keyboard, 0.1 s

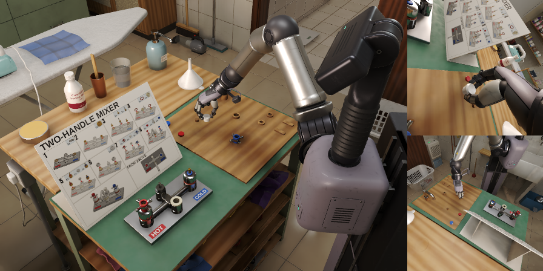R 6 881 1084, 0 100 0, -100 0 -3, 20, tips 12 24 104, 21 57 105, 5 57 105, -8 36 47. Base. Camera 1000, -1 67 74, 100 1 0

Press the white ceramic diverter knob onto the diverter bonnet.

> a11 r3 s21 x15
